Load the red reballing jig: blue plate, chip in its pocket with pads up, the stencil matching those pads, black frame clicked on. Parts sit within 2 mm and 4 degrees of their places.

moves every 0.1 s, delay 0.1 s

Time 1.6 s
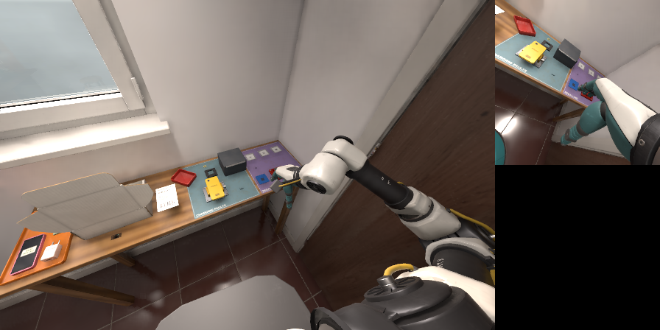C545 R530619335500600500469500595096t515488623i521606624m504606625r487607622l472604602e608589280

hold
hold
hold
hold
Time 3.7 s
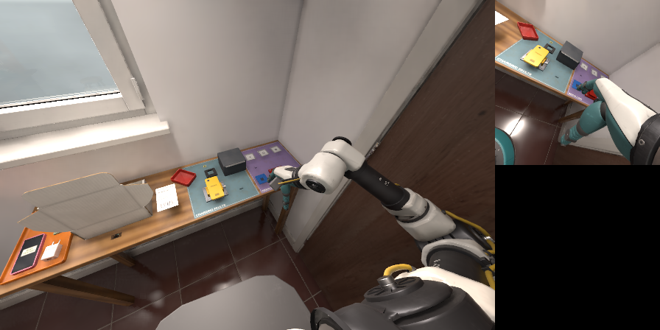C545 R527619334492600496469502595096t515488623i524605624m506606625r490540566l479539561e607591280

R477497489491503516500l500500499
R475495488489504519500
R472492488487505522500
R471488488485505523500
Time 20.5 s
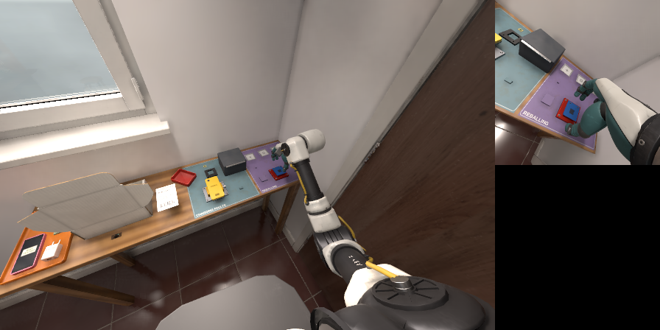C545 R537632383499600502461498592061t515509624i524585625m506585625r490540566l478539560e561622292

B522509548
B526511558
B529513565
B530513566
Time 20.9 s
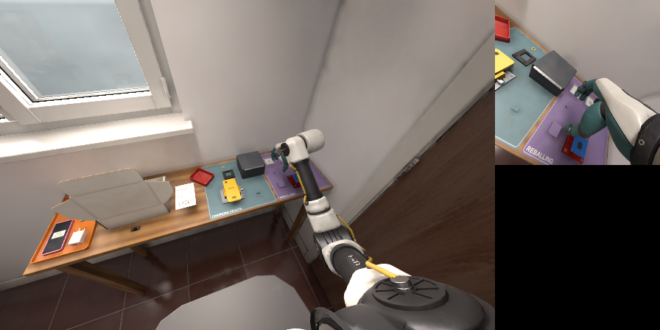C545 R537632383499600502461498592061t515509624i524585625m506585625r490540566l478539560e560622292

B528512563
B524510556
B518508542
B511505526
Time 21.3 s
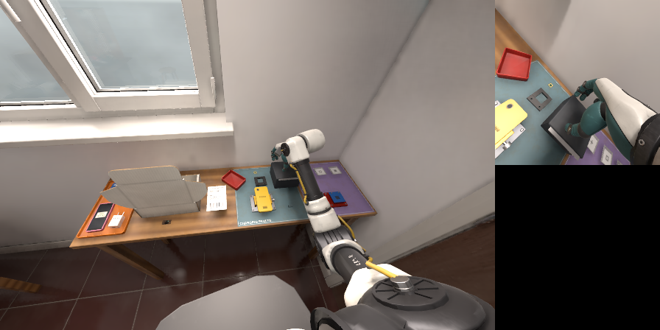C546 R538632382500600501461499592061t515509624i524585625m506585625r490540566l479539560e562622290

hold
hold
hold
hold
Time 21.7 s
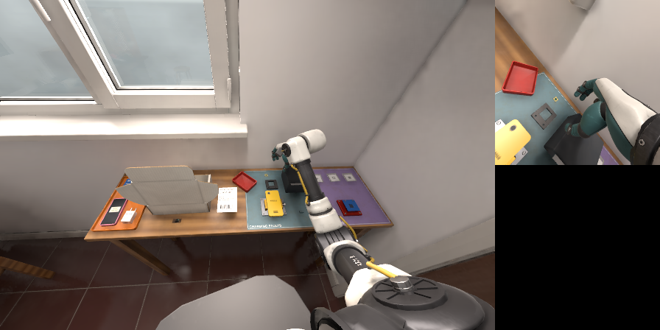C546 R538632382500600502461498592061t515509624i524585625m506585625r490540566l479539560e563622291

hold
hold
hold
hold
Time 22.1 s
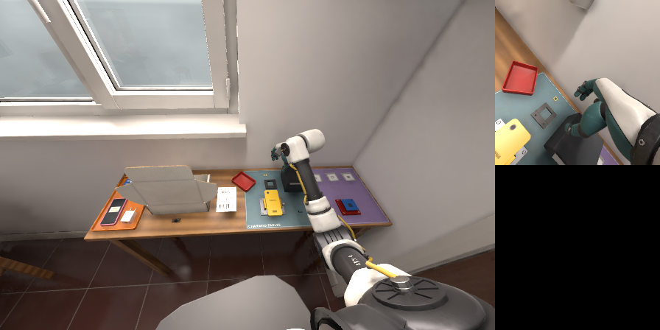C545 R537632383500600501461498592061t515509624i524585625m506585625r490540566l479539560e561622291

hold
hold
hold
Rt500497500i498504501m500492498
Rt500490501i495511501m499477487
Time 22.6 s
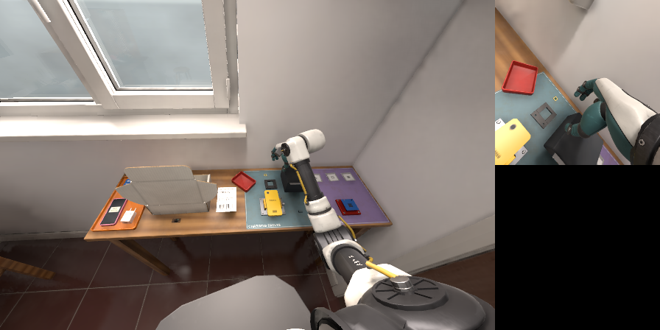C545 R538632383500600502461498592061t515509624i524585625m506585625r490540566l479539560e562622291

Rt500483500i494517500m499462466
Rt500483499i493515498m500468459
Rt500489498m501483468
hold
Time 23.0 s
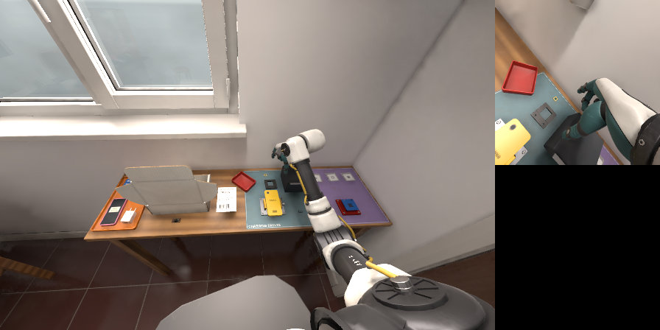C545 R537632383500600502461498592067t515493625i518603625m505548594r490540566l479539560e562622291

Rm501498493
Rm500500494
R497501500t500507501i499492501
R492509502500502500500t500511501i499489501
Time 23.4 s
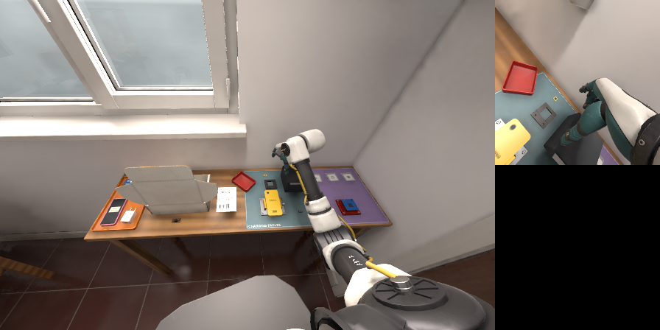C545 R538632383500600502461498592071t515488623i515605624m506543577r490540566l479539560e562622291

R486517504500504500500t500513501i500487501
R481523506501505501500t500511497i500487492
R482523506501507501500t500511491i500487487
R489516504501512501500t501513483i501489483
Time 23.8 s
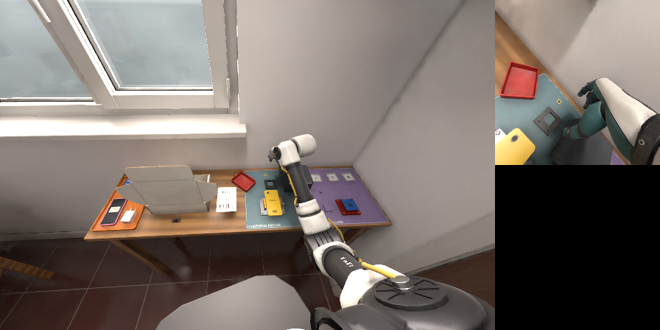C545 R532639385499600502465498594049t515502624i515589624m506544574r490540566l479539560e553625290

R495507503501516502500t501510485i502491489
R498504501501518503500t501511490i502490495
R498504501501518503500t501511496i502490499
R498504502501518502500t501510499i500495500
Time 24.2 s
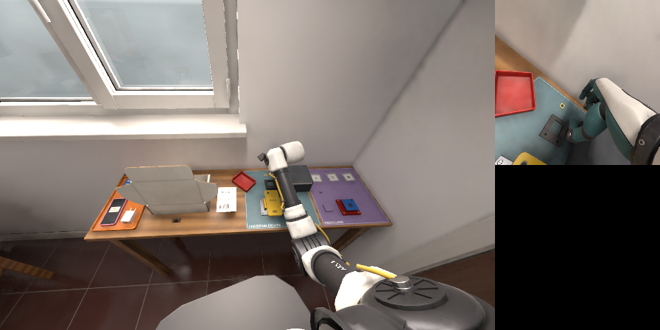C545 R529645387496600503486496599028t516517607i517574608m506544574r490540566l479539560e546627288

R498504502501518502500t501508500i500495500
R497503502501517502500t499497500i500499499
R497503501501517502500t499493500i500499500
R498503502501518502500t500500499i500498500
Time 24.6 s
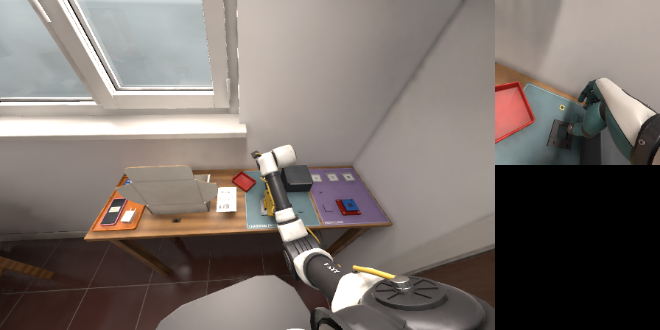C545 R529647388494600506513495599014t517526607i517567608m506544574r490540566l479539560e539628287

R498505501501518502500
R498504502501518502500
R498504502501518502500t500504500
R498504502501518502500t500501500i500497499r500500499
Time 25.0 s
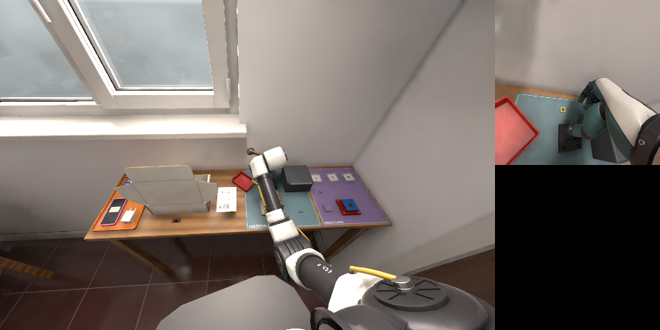C545 R528650389492599509539495592014t517526606i517566608m506544574r490540566l479539560e533628286

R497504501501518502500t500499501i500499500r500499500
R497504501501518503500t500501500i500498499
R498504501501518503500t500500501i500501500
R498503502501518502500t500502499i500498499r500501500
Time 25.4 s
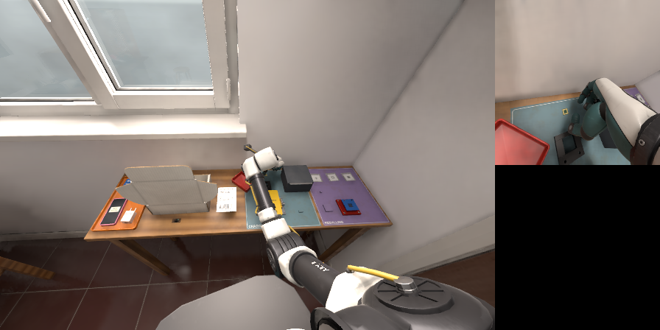C545 R527652391491599512562496578013t517527606i518565608m506544574r490540566l479539560e528626288

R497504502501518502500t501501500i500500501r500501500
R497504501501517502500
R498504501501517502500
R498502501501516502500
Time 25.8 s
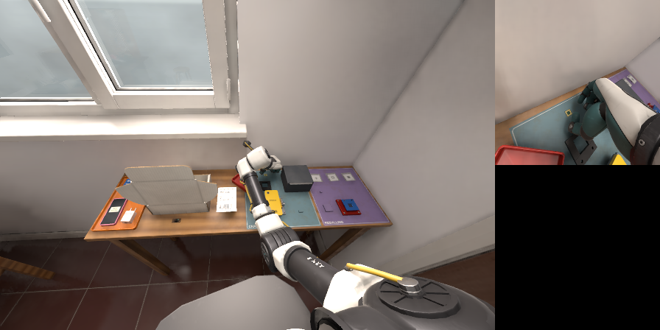C545 R526655392491598516581498559011t518528606i518565608m506544574r490540566l479539560e524623291

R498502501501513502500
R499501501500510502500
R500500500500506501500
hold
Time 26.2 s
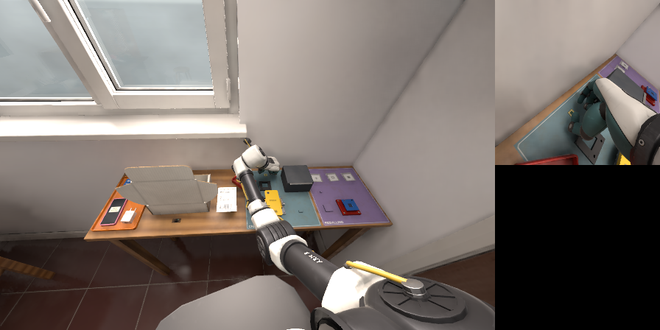C545 R526657393492598519591500541011t518528606i518565608m506544574r490540566l479539560e521620294

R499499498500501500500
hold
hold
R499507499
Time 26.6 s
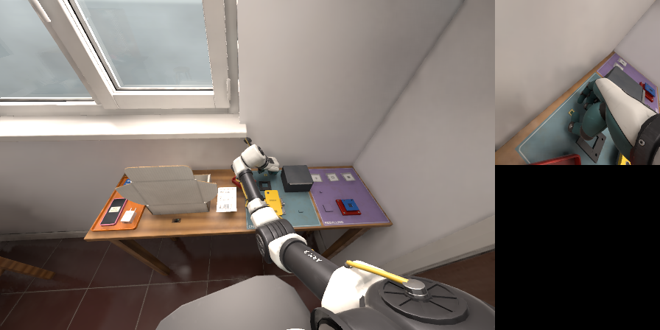C545 R526657393492598519592500539011t518528606i518565608m506544574r490540566l479539560e521620295

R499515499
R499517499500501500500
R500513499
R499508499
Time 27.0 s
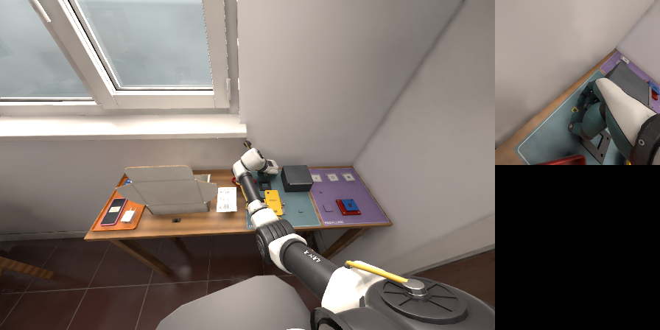C545 R526662393492598519592500538011t518528606i518565608m506544574r490540566l479539560e521620295

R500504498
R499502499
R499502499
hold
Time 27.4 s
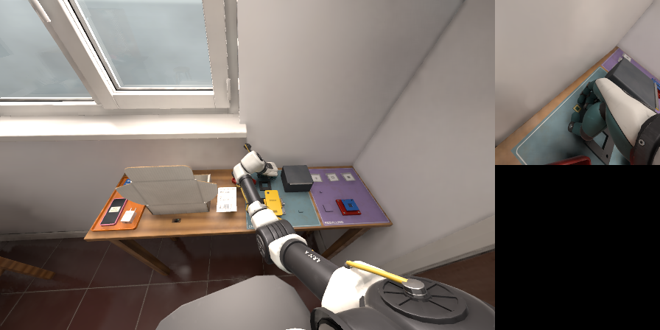C545 R526665393492598519592500538011t518528606i518565608m506544574r490540566l479539560e521620295

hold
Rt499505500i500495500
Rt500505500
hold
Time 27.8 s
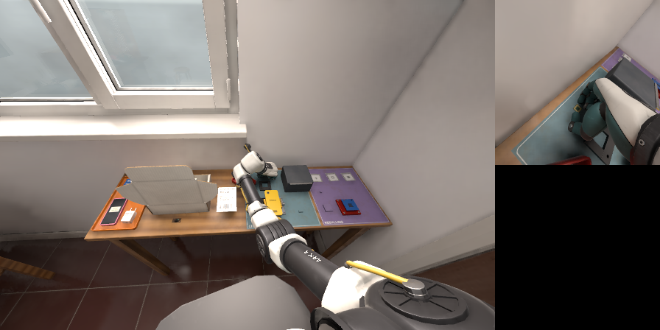C545 R526665393492598519592500538008t518530606i518563608m506544574r490540566l479539560e521620295

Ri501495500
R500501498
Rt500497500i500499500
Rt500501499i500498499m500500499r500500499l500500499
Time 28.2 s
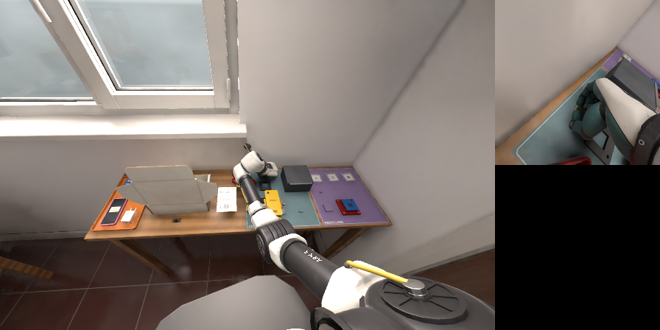C545 R526665393492598519592500538004t518532606i519559608m506544574r490540566l479539560e521620295

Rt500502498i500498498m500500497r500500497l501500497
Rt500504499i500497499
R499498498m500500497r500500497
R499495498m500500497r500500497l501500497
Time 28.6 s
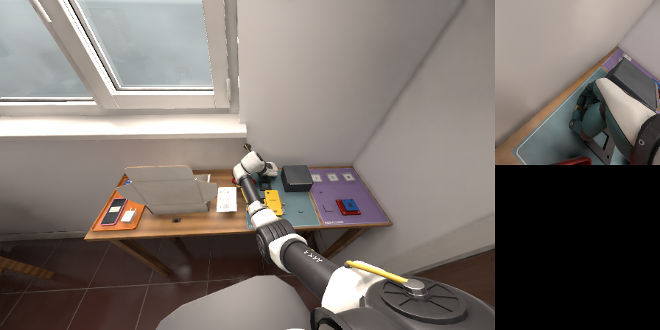C545 R526665393492598519592500538004t518533606i518560607m506544571r490540564l479539557e521620295

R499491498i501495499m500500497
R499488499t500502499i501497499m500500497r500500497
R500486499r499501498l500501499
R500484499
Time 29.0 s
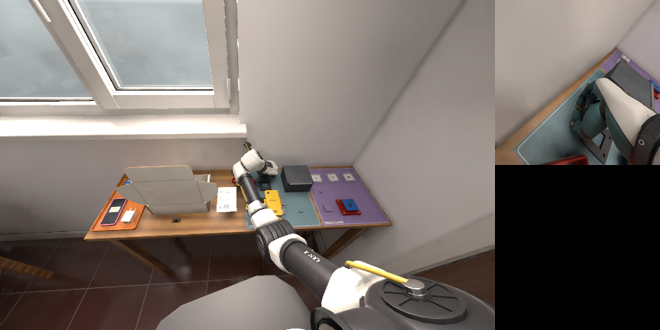C545 R525662393492598519592500538004t518533606i519559608m506544567r491540560l480539554e521620294

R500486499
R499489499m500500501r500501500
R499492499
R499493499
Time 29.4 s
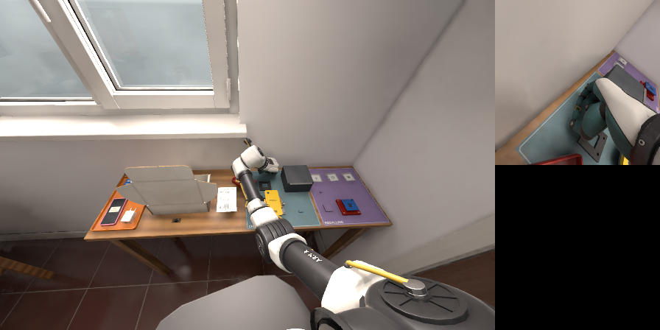C545 R525658393492598519592500538004t518533606i519559608m506544567r490541560l479540554e521620295

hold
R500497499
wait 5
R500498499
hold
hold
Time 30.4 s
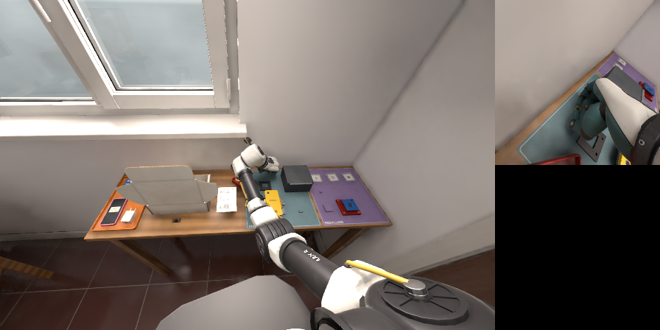C545 R526657393492598519592500538004t518533606i519559608m506544568r490541560l479540554e520619295

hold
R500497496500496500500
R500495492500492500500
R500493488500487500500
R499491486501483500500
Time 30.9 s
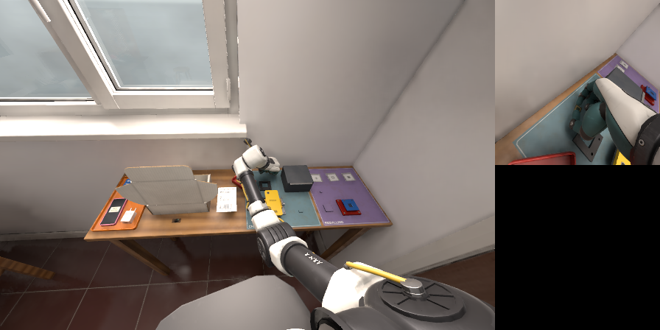C546 R526656391490598518589500545004t518533606i519559608m506544568r490541560l479540554e521621293

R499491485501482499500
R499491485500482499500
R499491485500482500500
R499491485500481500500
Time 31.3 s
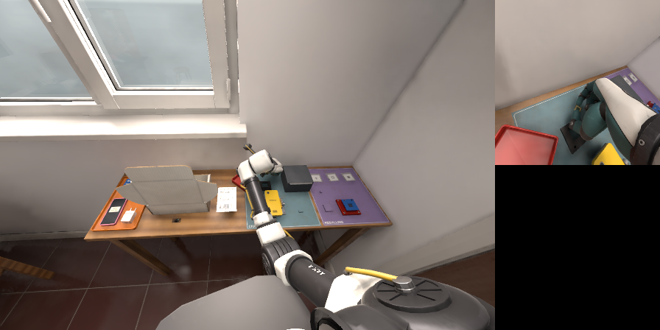C545 R526652385487598515574499567004t518533606i519559608m506544568r490541560l479540554e525627285

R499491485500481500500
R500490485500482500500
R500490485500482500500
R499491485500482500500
